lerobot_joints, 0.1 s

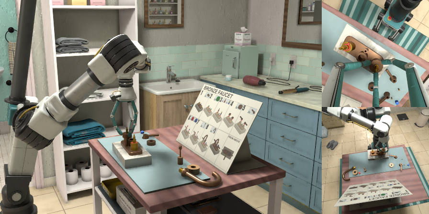R joints 149 28 -123 108 -52 74 152, 449 -30 101, 1 1 -100, 0 100 1, 35, tips 0 -21 198, 22 14 199, -20 13 199. Torso joints 190. Base. Camera -34 -1403 581, 41 88 -25, 91 -42 -1
{"j1.pos": 149.3, "j2.pos": 27.5, "j3.pos": -122.9, "j4.pos": 107.6, "j5.pos": -51.5, "j6.pos": 73.7, "j7.pos": 152.1, "grip.pos": 20, "thumb_x.pos": 0.0, "thumb_y.pos": -21.4, "thumb_z.pos": 198.3, "index_x.pos": 21.8, "index_y.pos": 13.9, "index_z.pos": 198.8, "middle_x.pos": -19.7, "middle_y.pos": 13.5, "middle_z.pos": 198.8, "t1.pos": 190.3, "forward.pos": 0.0, "left.pos": 0.0, "turn_left.pos": 0.0}

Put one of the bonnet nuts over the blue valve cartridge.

{"j1.pos": 148.9, "j2.pos": 27.4, "j3.pos": -122.7, "j4.pos": 107.3, "j5.pos": -51.5, "j6.pos": 74.1, "j7.pos": 151.1, "grip.pos": 12, "thumb_x.pos": 0.0, "thumb_y.pos": -17.4, "thumb_z.pos": 197.2, "index_x.pos": 12.7, "index_y.pos": 10.9, "index_z.pos": 196.8, "middle_x.pos": -11.7, "middle_y.pos": 9.5, "middle_z.pos": 196.8, "t1.pos": 190.2, "forward.pos": 0.0, "left.pos": 0.1, "turn_left.pos": 0.0}
